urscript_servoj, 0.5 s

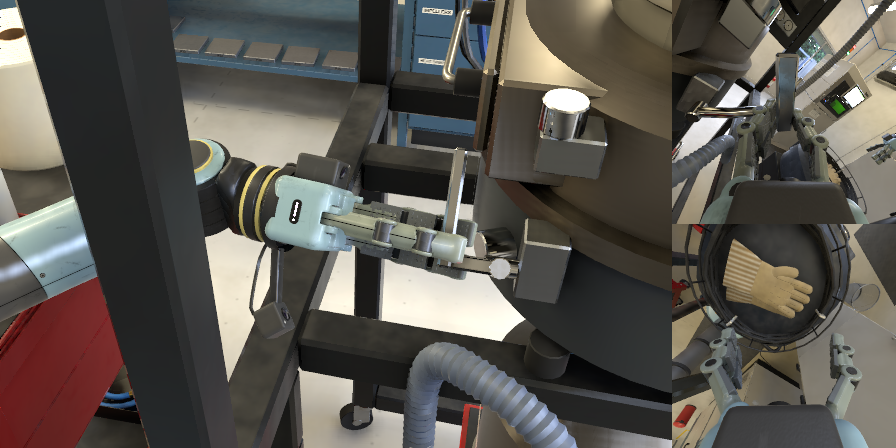R joints 0 98 95 98 -89 5, 369 -586 256, 0 0 -100, 0 -100 0, 104. L joints 45 -5 53 84 -52 -41, 732 3 239, 58 -82 4, -63 -41 66, 18. Torso joints 650. Camera 439 -303 617, 40 65 -65, 85 -52 -1
servoj([0.0038, 1.7083, 1.6516, 1.7084, -1.5613, 0.0797]) # right
rq_move(0) # right
servoj([0.7863, -0.0894, 0.9192, 1.4581, -0.9015, -0.7188]) # left
rq_move(212) # left
set_torso([0.650])

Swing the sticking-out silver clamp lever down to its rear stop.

servoj([-0.0181, 1.7305, 1.6503, 1.7281, -1.5391, 0.0784]) # right
servoj([0.8111, -0.0716, 0.9205, 1.4722, -0.7821, -0.3568]) # left
rq_move(225) # left
